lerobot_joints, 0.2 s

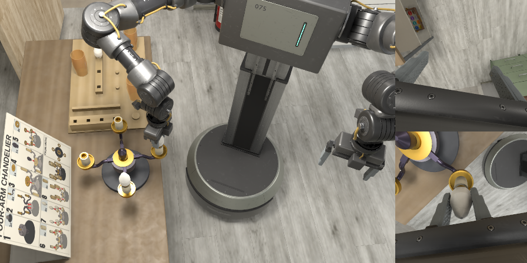R joints 96 36 -112 111 -71 -2 77, 478 -255 197, 0 0 -100, -100 6 0, 34. L joints 133 34 -123 105 -75 32 155, 506 291 444, 0 0 -100, 0 100 0, 110. Torso joints 895. Base. Camera 1109 33 1369, -52 -13 -85, -34 94 6
{"right_j1.pos": 95.7, "right_j2.pos": 35.9, "right_j3.pos": -112.1, "right_j4.pos": 111.1, "right_j5.pos": -70.8, "right_j6.pos": -2.4, "right_j7.pos": 77.2, "right_grip.pos": 31, "left_j1.pos": 133.2, "left_j2.pos": 34.2, "left_j3.pos": -122.9, "left_j4.pos": 104.9, "left_j5.pos": -75.2, "left_j6.pos": 31.9, "left_j7.pos": 154.6, "left_grip.pos": 100, "t1.pos": 895.1, "forward.pos": 0.0, "left.pos": 0.0, "turn_left.pos": 0.0}

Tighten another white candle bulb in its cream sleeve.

{"right_j1.pos": 95.6, "right_j2.pos": 36.0, "right_j3.pos": -112.0, "right_j4.pos": 111.0, "right_j5.pos": -70.9, "right_j6.pos": -2.4, "right_j7.pos": 105.5, "right_grip.pos": 26, "left_j1.pos": 133.2, "left_j2.pos": 34.1, "left_j3.pos": -122.9, "left_j4.pos": 104.8, "left_j5.pos": -75.3, "left_j6.pos": 31.9, "left_j7.pos": 154.6, "left_grip.pos": 100, "t1.pos": 894.7, "forward.pos": 0.2, "left.pos": -0.1, "turn_left.pos": 0.0}
